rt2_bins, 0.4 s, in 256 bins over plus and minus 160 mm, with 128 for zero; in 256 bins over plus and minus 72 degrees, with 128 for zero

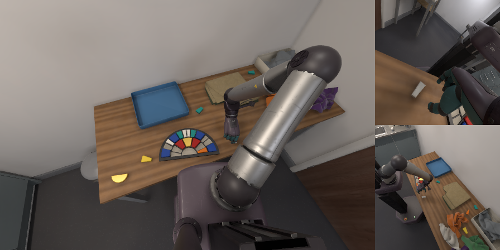R 341 -116 59, 0 0 -100, -100 -5 0, 36, tips 15 11 124, 15 82 126, 6 44 74, -10 40 66, -21 39 59. Base. Camera 8 148 803, 49 -4 -87, -7 -100 0

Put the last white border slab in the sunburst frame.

0 130 116 119 128 128 127 158 128 128 128 128 128 128 128 128 128 128 128 128 128 128 128 128 128 128
